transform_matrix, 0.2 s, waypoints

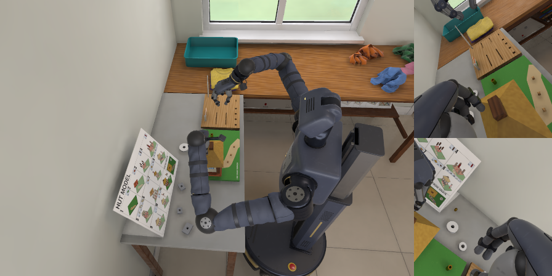R 478 -192 313, 0 0 -100, 95 31 0, 21, tips 15 29 124, 24 64 125, 6 65 125, -10 40 66, -21 39 60. L 489 13 207, -8 -5 -100, -32 95 -2, 31, tips 14 -15 124, 15 -78 125, 6 -43 74, -10 -40 66, -21 -39 60. Base. Camera 201 717 1187, 24 -59 -77, -94 -33 -4
right matrix: -0.309 0.951 0.004 0.478 0.951 0.309 -0.003 -0.192 -0.004 0.003 -1.000 0.313; gripper: 0.021; thumb: 0.015 0.029 0.124; index: 0.024 0.064 0.125; middle: 0.006 0.065 0.125; ring: -0.010 0.040 0.066; little: -0.021 0.039 0.060
left matrix: -0.942 -0.325 -0.081 0.489 -0.321 0.946 -0.052 0.013 0.093 -0.023 -0.995 0.207; gripper: 0.031; thumb: 0.014 -0.015 0.124; index: 0.015 -0.078 0.125; middle: 0.006 -0.043 0.074; ring: -0.010 -0.040 0.066; little: -0.021 -0.039 0.060
base: 0.000 0.000 0.000

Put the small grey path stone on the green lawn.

right matrix: -0.308 0.951 0.004 0.478 0.951 0.308 -0.004 -0.191 -0.005 0.003 -1.000 0.313; gripper: 0.020; middle: 0.006 0.064 0.125; little: -0.021 0.039 0.059
left matrix: -0.937 -0.348 0.038 0.500 -0.348 0.937 -0.006 0.060 -0.033 -0.019 -0.999 0.190; gripper: 0.026; thumb: 0.015 -0.021 0.124; index: 0.016 -0.073 0.125; middle: 0.006 -0.043 0.073
